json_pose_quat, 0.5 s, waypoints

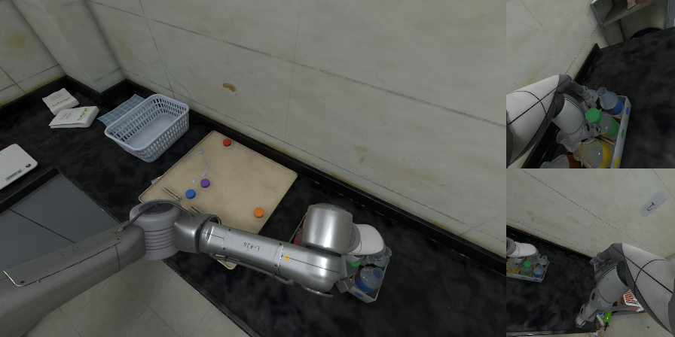R 631 -152 1206, 0 0 -100, 100 0 0, 104, tips 9 -10 133, 25 112 135, 7 113 135, -11 113 131. L 731 62 887, 1 -3 -100, -91 42 -2, 32, tips 14 -24 134, 26 -72 135, 6 -73 135, -11 -47 60. Base. Camera 451 71 1470, 33 50 -80, 81 -58 -3
{"right": {"position": [0.631, -0.152, 1.206], "rotation": [0.001, -0.707, -0.707, 0.001], "gripper": 0.104, "thumb": [0.009, -0.010, 0.133], "index": [0.025, 0.112, 0.135], "middle": [0.007, 0.113, 0.135], "ring": [-0.011, 0.113, 0.131]}, "left": {"position": [0.731, 0.062, 0.887], "rotation": [0.004, 0.539, -0.842, 0.015], "gripper": 0.032, "thumb": [0.014, -0.024, 0.134], "index": [0.026, -0.072, 0.135], "middle": [0.006, -0.073, 0.135], "ring": [-0.011, -0.047, 0.060]}, "base": [0.000, 0.000, 0.000]}

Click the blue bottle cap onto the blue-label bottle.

{"right": {"position": [0.632, -0.152, 1.206]}, "left": {"position": [0.731, 0.062, 0.896], "gripper": 0.058, "thumb": [0.013, -0.014, 0.134], "index": [0.026, -0.087, 0.135], "middle": [0.007, -0.088, 0.135], "ring": [-0.011, -0.043, 0.070]}}
